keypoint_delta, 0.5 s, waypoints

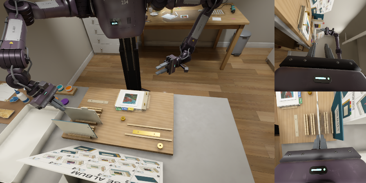R -403 513 392, 45 89 -7, -17 1 -99, 2. L 82 531 651, -86 0 -51, 0 -100 0, 30. Base. Camera 663, -6 73 68, 100 8 0

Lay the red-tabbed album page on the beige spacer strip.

R506438502507496503508498512 L447446469479499547479499547 B500500500
